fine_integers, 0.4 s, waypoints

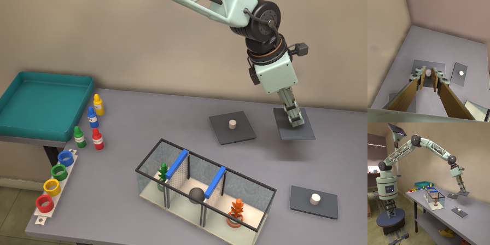R 1047 518 961, 46 7 -88, 15 -99 -1, 22. Base. Camera 830 -215 1653, -9 69 -72, 99 13 0
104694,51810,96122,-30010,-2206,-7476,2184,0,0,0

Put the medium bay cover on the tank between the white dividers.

93228,42989,101693,-30814,1053,-6826,1336,11,0,-1
